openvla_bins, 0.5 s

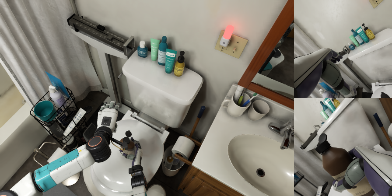R -113 268 1287, -73 -48 49, 67 -67 34, 71, tips 15 5 122, 21 94 122, 4 86 123, -13 88 120, -28 95 102. L -136 82 985, 4 5 100, -8 100 -5, 93, tips 15 10 122, 21 -103 119, 4 -105 123, -13 -106 119, -28 -102 98. Camera 1897, 0 -51 -86

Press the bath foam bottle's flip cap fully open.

161 150 105 129 127 129 254 129 120 129 128 133 126 128 139 128 128 138 128 127 131 126 128 128 128 128 128 128 255 128 128 128 128 128 128 128 128 128 128 128 128 128 128 128
